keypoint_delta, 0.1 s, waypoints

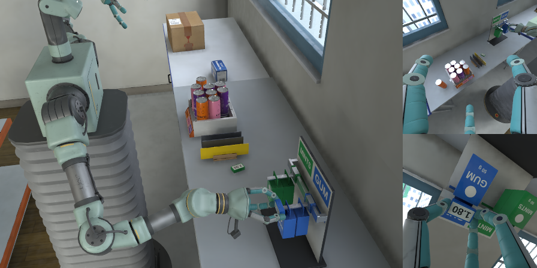R 181 846 838, 97 20 13, -13 -1 99, 33, tips 0 -47 148, 7 12 146, -5 12 146. L -305 496 1591, 75 57 -34, -16 -34 -93, 142, tips 0 82 147, 71 -41 147, -71 -41 147. Base. Camera 1047, -2 57 82, 100 4 0

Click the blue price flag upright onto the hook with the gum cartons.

R494499497499501516502501488t500538489i492477491m507477491 L509501500499500500498501500 B501500502
